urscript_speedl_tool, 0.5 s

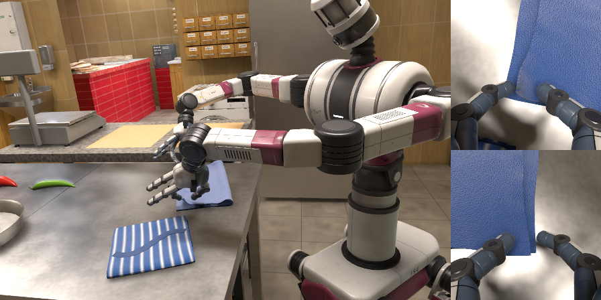R -187 449 1225, -6 76 -65, -97 -21 -15, 24, tips 0 -22 145, 23 102 129, 0 20 146, -23 103 129. L -146 447 931, -25 83 50, 96 15 25, 25, tips 0 22 145, 23 -103 129, 0 -20 146, -23 -102 129. Camera 446, -3 32 95, 100 8 0

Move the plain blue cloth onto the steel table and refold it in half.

speedl(in_tool([0.035, 0.049, -0.036, -0.05, -0.15, -0.04]), a=5) # right
rq_move(180) # right
set_thumb([0.000, -0.013, 0.001]) # right
set_index([0.000, 0.000, 0.000]) # right
set_middle([0.000, 0.016, 0.000]) # right
set_ring([0.000, 0.000, 0.000]) # right
speedl(in_tool([0.036, -0.015, -0.051, 0.06, 0.01, 0.04]), a=5) # left
rq_move(178) # left
set_thumb([0.000, 0.014, 0.001]) # left
set_index([0.000, 0.000, 0.000]) # left
set_middle([0.000, -0.015, 0.000]) # left
set_ring([0.000, 0.000, 0.000]) # left
